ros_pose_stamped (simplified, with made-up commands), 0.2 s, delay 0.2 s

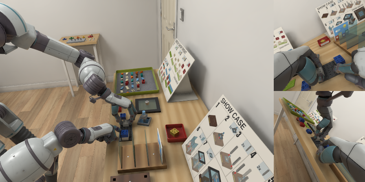R 580 -87 0, 26 11 -96, 69 67 26, 0, tips 45 95 117, 40 136 150, 7 50 80. L 636 43 35, 9 -11 -99, -99 -13 -7, 25, tips 21 -34 153, 30 -80 155, 6 -81 154. Camera 809 -729 690, -11 85 -52, 99 8 -8
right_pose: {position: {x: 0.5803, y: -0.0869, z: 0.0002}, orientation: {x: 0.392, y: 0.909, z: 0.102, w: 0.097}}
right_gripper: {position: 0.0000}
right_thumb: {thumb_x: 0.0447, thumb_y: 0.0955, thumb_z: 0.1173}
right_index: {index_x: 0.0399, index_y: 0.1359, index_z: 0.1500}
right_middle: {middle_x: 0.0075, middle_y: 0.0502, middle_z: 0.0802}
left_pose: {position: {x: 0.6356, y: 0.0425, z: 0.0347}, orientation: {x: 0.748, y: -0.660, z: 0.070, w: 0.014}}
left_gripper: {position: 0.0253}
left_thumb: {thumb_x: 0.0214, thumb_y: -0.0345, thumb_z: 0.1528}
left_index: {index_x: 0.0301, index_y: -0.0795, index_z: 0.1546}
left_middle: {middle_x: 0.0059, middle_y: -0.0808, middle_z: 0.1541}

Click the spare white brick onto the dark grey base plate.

right_pose: {position: {x: 0.5792, y: -0.0896, z: -0.0161}, orientation: {x: 0.392, y: 0.913, z: 0.067, w: 0.088}}
right_thumb: {thumb_x: 0.0448, thumb_y: 0.0957, thumb_z: 0.1171}
right_index: {index_x: 0.0404, index_y: 0.1205, index_z: 0.1545}
right_middle: {middle_x: 0.0074, middle_y: 0.0503, middle_z: 0.0801}
left_pose: {position: {x: 0.6364, y: 0.0424, z: 0.0201}, orientation: {x: 0.748, y: -0.660, z: 0.068, w: 0.017}}
left_gripper: {position: 0.0104}
left_thumb: {thumb_x: 0.0254, thumb_y: -0.0675, thumb_z: 0.1409}
left_index: {index_x: 0.0292, index_y: -0.0571, index_z: 0.1466}
left_middle: {middle_x: 0.0067, middle_y: -0.0697, middle_z: 0.1500}
